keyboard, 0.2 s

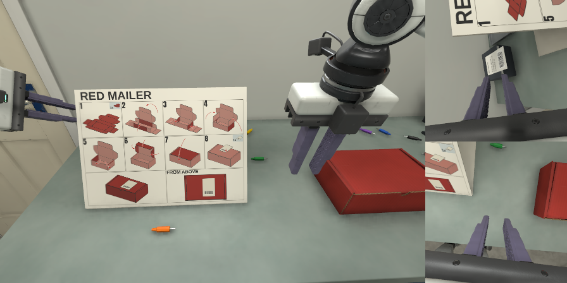R 180 265 285, 0 99 14, 100 0 0, 30. L -398 265 500, 35 60 72, 2 76 -65, 24. Base. Head 0 36. Camera 445, 0 59 81, 100 0 0

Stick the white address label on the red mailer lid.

L> d18 f23 w22 i2 e5 l4
